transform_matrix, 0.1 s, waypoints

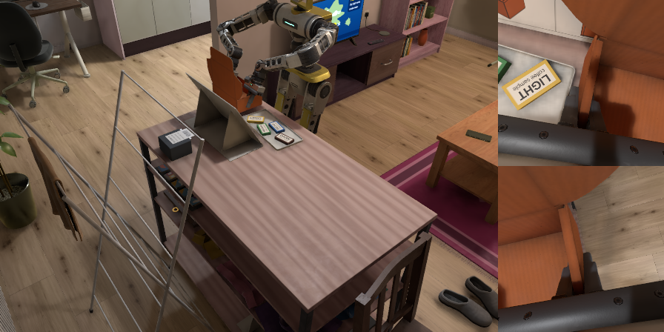R 476 -128 911, 47 -2 -88, -3 -100 0, 9. L 479 107 920, 47 -1 -88, -3 -100 -1, 9. Base. Camera 1604 1644 2058, -46 -63 -63, -80 60 -1
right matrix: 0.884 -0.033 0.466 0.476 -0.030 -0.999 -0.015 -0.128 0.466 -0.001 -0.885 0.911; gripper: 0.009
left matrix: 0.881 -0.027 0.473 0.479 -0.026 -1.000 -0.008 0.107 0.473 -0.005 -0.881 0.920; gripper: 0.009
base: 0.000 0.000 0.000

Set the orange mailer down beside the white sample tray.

right matrix: 0.884 -0.035 0.466 0.478 -0.027 -0.999 -0.023 -0.127 0.466 0.008 -0.885 0.883; gripper: 0.006
left matrix: 0.878 -0.020 0.478 0.481 -0.019 -1.000 -0.006 0.109 0.478 -0.003 -0.879 0.894; gripper: 0.006
